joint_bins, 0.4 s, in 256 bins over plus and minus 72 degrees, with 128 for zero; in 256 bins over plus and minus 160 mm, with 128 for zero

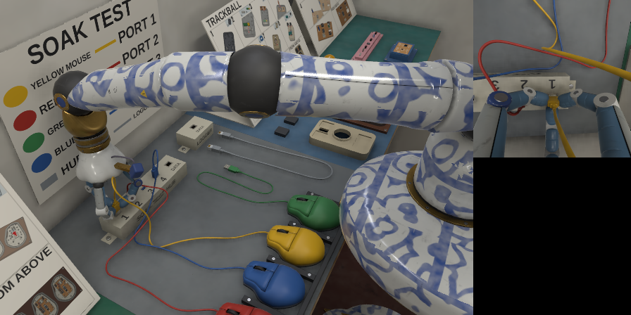R joints -34 79 -45 43 -129 -79 122, 625 226 49, -15 6 -99, 49 87 -2, 9, tips 0 -14 133, 11 11 134, -8 4 131. Torso joints 585. Base. Camera 131 616 675, 37 -66 -65, -87 -49 0

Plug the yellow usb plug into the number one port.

128 129 128 127 128 128 128 0 128 128 128 128 128 128 128 128 128 128 128 128 128
